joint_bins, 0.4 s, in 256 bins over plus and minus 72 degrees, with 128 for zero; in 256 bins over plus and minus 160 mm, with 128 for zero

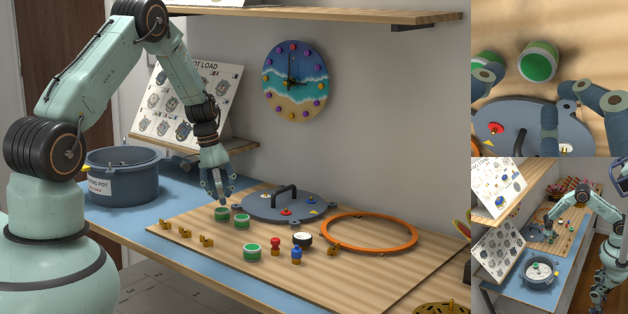R joints -11 42 96 -23 36 -17, 541 55 76, 10 -20 -97, 69 72 -8, 43, tips 0 -54 147, 15 9 146, -15 8 147. Torso joints 313. Base. Camera -560 -1015 658, 70 65 -29, 68 -74 0

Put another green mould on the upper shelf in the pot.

128 129 128 128 127 128 77 128 128 128 128 128 128 128 128 128 128 128 128 128
